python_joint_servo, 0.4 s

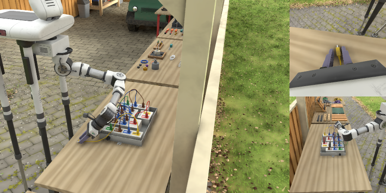R joints -22 76 99 104 62 74 80, 504 -323 22, -64 -29 -71, -41 91 -1, 26. Torso joints 683. Base. Camera 1195 -1470 1026, -24 84 -48, 96 28 2
arm.servo_j([-0.376, 1.323, 1.719, 1.818, 1.087, 1.284, 1.394])
arm.gripper.move(0.026)
torso.move(0.683)
base.move(0.000, 0.000, 0.000)

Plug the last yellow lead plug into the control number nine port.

arm.servo_j([-0.372, 1.312, 1.728, 1.806, 1.089, 1.284, 1.402])
arm.gripper.move(0.000)
